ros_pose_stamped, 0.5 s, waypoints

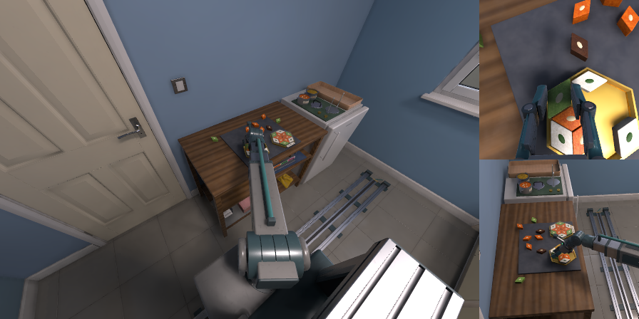R 652 -366 901, 59 -24 -78, -37 -93 0, 35. Base. Camera 20 126 1629, 55 -37 -75, -56 -83 0
pose: {position: {x: 0.6518, y: -0.3661, z: 0.9007}, orientation: {x: 0.925, y: -0.180, z: 0.329, w: 0.064}}
gripper: {position: 0.0350}
base: {forward: 0.0000, left: 0.0000, turn_left: 0.000}

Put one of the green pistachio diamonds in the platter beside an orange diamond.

pose: {position: {x: 0.6503, y: -0.3663, z: 0.8748}, orientation: {x: 0.925, y: -0.179, z: 0.328, w: 0.064}}
gripper: {position: 0.0341}
base: {forward: 0.0000, left: -0.0001, turn_left: 0.000}
